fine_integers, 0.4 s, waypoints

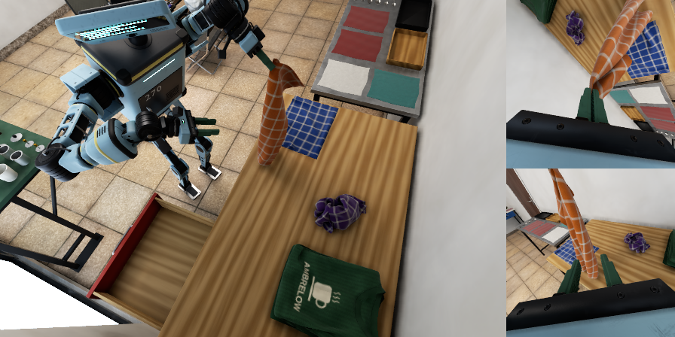R 560 -97 1184, 51 76 -40, 83 -55 1, 37. L 636 121 1325, 60 26 -75, -69 64 -33, 2. Base. Camera 1041 -431 1852, -35 37 -86, 78 62 -5
55961,-9676,118425,-19941,-10797,-13145,3700,63591,12090,132540,-10940,21647,-500,218,0,0,0

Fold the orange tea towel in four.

56804,-9772,118825,-19864,-11231,-12805,3700,63186,12279,132740,-7869,22922,761,0,-15,-11,0
